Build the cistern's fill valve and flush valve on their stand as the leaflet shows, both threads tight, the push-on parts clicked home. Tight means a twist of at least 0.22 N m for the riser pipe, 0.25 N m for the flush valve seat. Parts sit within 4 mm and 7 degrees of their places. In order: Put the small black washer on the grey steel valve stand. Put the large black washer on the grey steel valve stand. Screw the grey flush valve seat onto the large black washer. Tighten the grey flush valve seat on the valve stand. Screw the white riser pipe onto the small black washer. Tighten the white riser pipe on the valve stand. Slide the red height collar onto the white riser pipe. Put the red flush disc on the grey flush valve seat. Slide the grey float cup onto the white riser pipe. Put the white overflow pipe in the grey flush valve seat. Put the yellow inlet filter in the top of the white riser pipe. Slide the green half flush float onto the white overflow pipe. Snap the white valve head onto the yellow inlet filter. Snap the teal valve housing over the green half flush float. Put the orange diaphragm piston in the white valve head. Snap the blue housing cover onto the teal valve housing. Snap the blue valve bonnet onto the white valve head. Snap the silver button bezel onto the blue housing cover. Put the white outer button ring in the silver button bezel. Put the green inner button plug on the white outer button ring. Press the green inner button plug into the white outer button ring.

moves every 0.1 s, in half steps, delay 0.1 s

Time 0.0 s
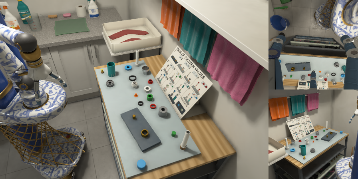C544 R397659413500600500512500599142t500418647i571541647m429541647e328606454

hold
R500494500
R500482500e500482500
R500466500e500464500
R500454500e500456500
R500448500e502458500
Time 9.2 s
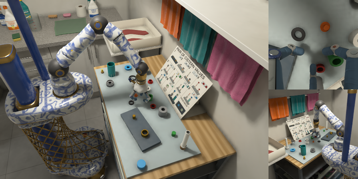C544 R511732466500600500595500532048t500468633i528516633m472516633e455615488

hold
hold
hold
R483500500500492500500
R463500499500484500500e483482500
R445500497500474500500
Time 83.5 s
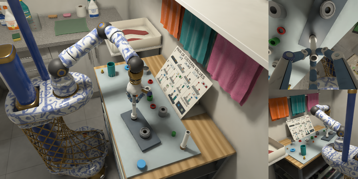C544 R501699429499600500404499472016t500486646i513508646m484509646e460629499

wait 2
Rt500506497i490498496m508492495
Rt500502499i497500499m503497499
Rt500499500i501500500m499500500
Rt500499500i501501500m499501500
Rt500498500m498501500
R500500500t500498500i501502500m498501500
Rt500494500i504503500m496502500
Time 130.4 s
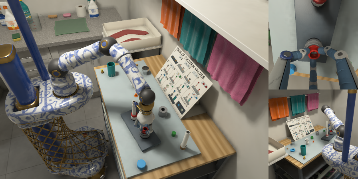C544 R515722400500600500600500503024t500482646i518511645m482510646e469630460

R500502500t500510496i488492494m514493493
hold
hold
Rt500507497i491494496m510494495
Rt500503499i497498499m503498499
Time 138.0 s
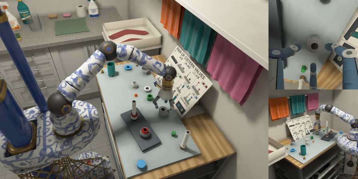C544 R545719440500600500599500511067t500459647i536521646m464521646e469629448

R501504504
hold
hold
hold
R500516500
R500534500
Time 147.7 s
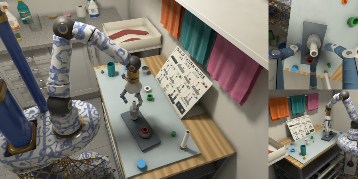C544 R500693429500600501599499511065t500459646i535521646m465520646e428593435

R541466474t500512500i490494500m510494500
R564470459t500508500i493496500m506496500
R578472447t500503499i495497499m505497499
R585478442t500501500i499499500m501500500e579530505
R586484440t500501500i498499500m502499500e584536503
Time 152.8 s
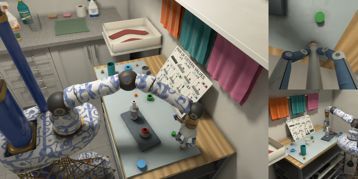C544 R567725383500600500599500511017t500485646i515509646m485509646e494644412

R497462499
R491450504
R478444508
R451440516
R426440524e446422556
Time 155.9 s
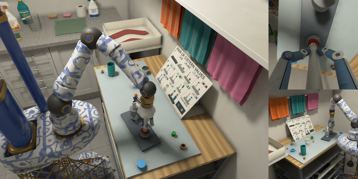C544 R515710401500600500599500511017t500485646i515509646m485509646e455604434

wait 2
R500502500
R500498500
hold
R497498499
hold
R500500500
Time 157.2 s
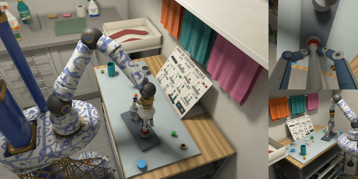C544 R515712401500600500599500511017t500485646i514509646m485509646e456604434

R500528500
R500528500
R500526500e512514510
R500524500
R500526500
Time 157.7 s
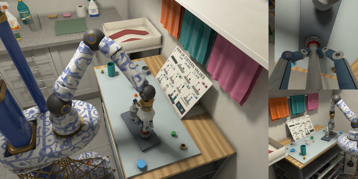C544 R515715401501600500599499511017t500485646i514509645m485509645e458606435

hold
hold
R501518502
R501512502
R500506500
R500500500t500508497i491494496m509495496
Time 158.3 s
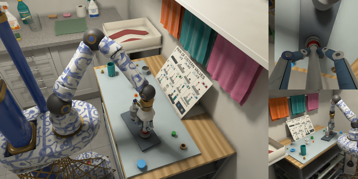C544 R515715401500600500599500511017t500485646i515509645m485509646e458606435

Rt500503499i497498499m503498499
Rt500499500i500500499m500500499
Ri501501500m499500500
Rt500498499i501501499m499501499
Rt500498500i502501500m498501500
Rt500496500i503501500m497502500
Ri502501500m498501500
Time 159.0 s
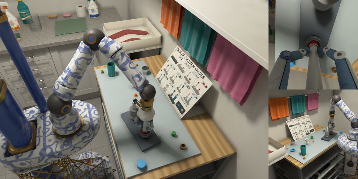C544 R515714401500600500599500511024t500481646i518510646m482511646e458606435

Rt500496500i501501500
Ri501501500m499500500
Ri501501501m499500501
hold
Rm499501501
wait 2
R500478500t500497501i503501500m497501500
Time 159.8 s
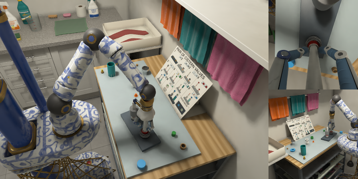C544 R515714401500600500599500511030t500477646i520512647m480512647e458606435

R500454500
R500432500i502501500m498501500
R501420502t500499500
R500414500e460474491
R498416501e463478492
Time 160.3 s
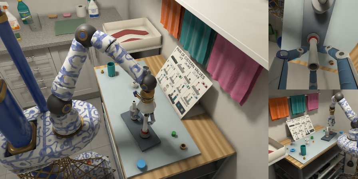C544 R515696401500600500599500511036t500474647i522513647m478513647e448599432

R496426508500498500500e467480491
R492438518500494500500t500503500i497498500m503499500
R476454545500488500500t500503499i497498499m503498499
R461466572500484500500t500506498i493496497m508496497
R454478588499480503500t500501500i499499500m501499500
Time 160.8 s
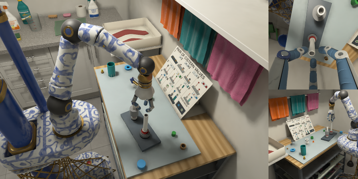C544 R510680410501600500598499520028t500478646i519511646m481511646e434592429

R451488591501478502500t500504499i496497499m504498499e439486497
R451494593500476500500t500500501i501501501m499501501
R448496594501472502500t500502499i497499499m503498499
R448498594501470502500t500499501i502501501m498501501
R451500591501470502500
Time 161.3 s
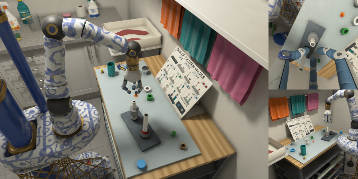C544 R496678436501600499590500543023t500480646i517510645m484510645e419589427

R449502592501468502500i502501501m498501501e471498502
R450504594503468501500e473502508
R450504594503466501500
R451506591501464502500
R451508591500464500500
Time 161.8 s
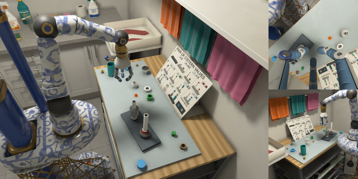C544 R482679461500600499572500569026t500479647i518510646m482511646e413589429

R451508593502466499500e481512529
R449510592503466501500e483516534
R449512592501464502500e486518537
R451514591501464502500e487520539
R451516593503464501500e488524541
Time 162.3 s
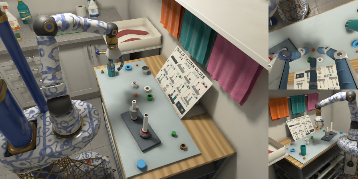C544 R468682487500600499545501589026t500479647i518510646m482511646e408594439

R453518590503464501500e488526543
R453520590502466499500
R453524590502468499500
R452528588501468502500
R454532588501470502500
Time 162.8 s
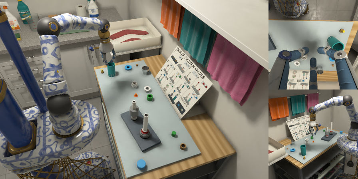C544 R454689512500600499514501599026t500479647i518510646m482511646e405603452

R455538585503472501500e493548550
R458546582502474499500e491554550
R459554579502476499500e497556550
R465566571503476501500e500558547
R470576562503480501500
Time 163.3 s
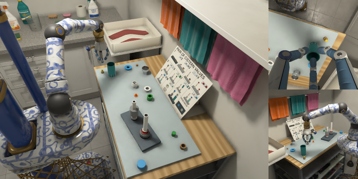C544 R442702534500600499488501599026t500479647i518510646m482511646e404619466

R477582547502484499500
R485584533502490499500
R492570518503496501500
R499550509503498501500
R501532502
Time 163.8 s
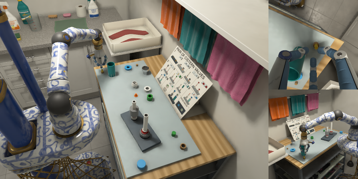C544 R438722543500600499480501598026t500479647i518510646m482511646e405631474

R502518499502500499500
R502508499
hold
hold
hold
R499510509
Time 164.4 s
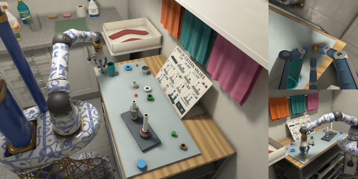C544 R438725543500600500480500598026t500479647i518510646m482511646e405632474

R497522516
R499530513
R500530506
R501522502
R500514500e496512506
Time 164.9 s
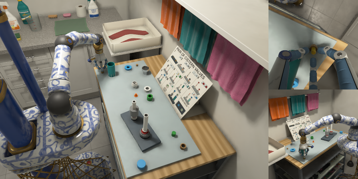C544 R437731545500600500480500598026t500479647i518510646m482511646e406638477

R500508500
hold
hold
Rt500503500i498499500m502499500
Rt500505500i496498500m504498500
Rt500505500
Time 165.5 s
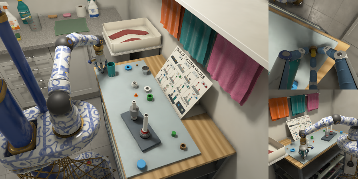C544 R437733546500600500480500598024t500480647i518510646m482510646e406639477

Rt500505500i496498500m504498500
Rt500505500i496498500m504498500
Rt500505500i496498500m504498500
Rt500505500i496498500m504497500
Rt500505500i496497500m504497500
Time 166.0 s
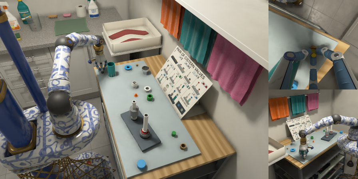C544 R437733546500600500480500598011t500488647i512507647m488507647e406639477

Rt500503498i496497498m504497498
Rt500508495i489494493m511494493
Rt500513491i483490488m517490488
Rt500514492
Rt500513493
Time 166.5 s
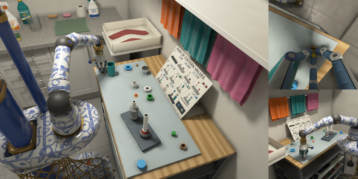C544 R437733546500600500480500598007t500490646i511506646m489506646e406639477

hold
hold
R501478497
R500454494
R502432478
R506418459
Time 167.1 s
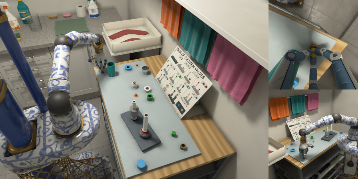C544 R437726544500600500480500598007t500490646i511506646m490506646e405632474

R510422436e483424455
R515436420e482422447
R521450409e490424444
R528462404e498432443
R534474402e505442445
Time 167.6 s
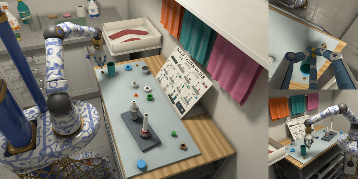C544 R442709524500600501480499598007t500490646i511506646m490506646e402611460

R540482402e513448448
R546488401e519456452
R553494403e522464457
R557500408e527470464
R561502411e531476469
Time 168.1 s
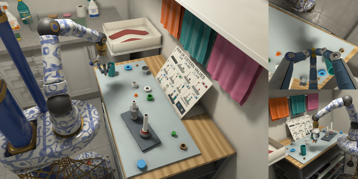C544 R454705498500600501480499598007t500490646i511506646m490506646e408599446

R566502413e533482475
R567504415e535486480
R565504418e534490483
R561500424
R546498440
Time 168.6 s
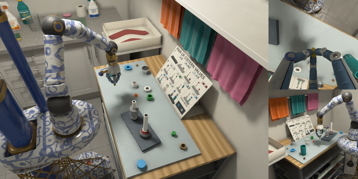C544 R472706475500600501480499598007t500490646i511506646m490506646e417594440

R529496457
R517498472
R511498483
R505498492
hold
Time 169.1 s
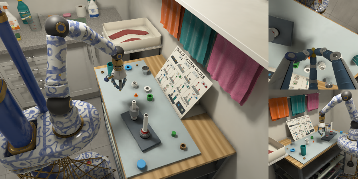C544 R478706466500600501480499598007t500490646i511506646m490506646e420593437

hold
R500500500498500501500
R500500500
hold
hold
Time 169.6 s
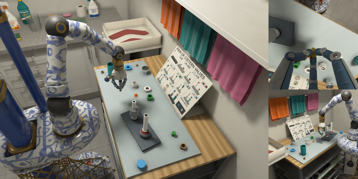C544 R478706465500600500480500598007t500490646i511506646m490506646e420594437

B500505500
B500512500
B500521500
R499500503 B501529500
B501535501
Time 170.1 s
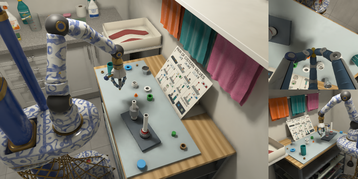C544 R476705472500600500480500598007t500490646i511506646m490506646e418594446

Ri483492490m517492490 B500540501
B500543500
B501544500
B501544501
B501542500
